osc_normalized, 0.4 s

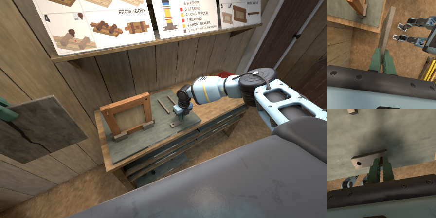R 534 -308 67, 1 0 -100, 16 -99 0, 9. L 376 222 472, 4 -24 -97, -99 -17 0, 8. Base. Head -20 45. Camera 97 -28 659, 67 -24 -71, -34 -94 0

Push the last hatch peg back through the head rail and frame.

[-0.008, 0.072, 0.388, 0.021, -0.156, 0.001, 1.00, 0.000, 0.000, 0.000, 0.000, 0.000, 0.000, 1.00, 0.000, 0.000, 0.000, 0.000, 0.000]
